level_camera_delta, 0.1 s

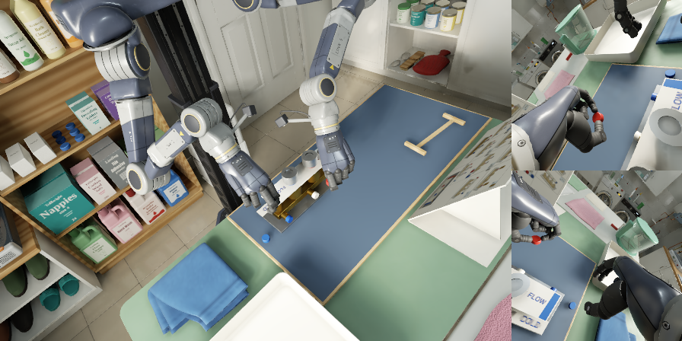R -118 592 469, 0 100 0, 66 0 -75, 52, tips 15 13 124, 24 81 126, 7 81 126, -10 40 66, -21 39 59. L 51 656 542, 0 100 0, -14 1 99, 8, tips 18 -30 107, 19 -62 108, 6 -44 66, -10 -41 59, -21 -41 53. Base. Camera 780, -16 71 68, 98 22 0

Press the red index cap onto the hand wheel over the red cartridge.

R500500500500500500499t500500500i500500500m500500500r500500500l499500500 L481475542500501500492t500488494i501512493m500500501r500500500l500500500 B500500500
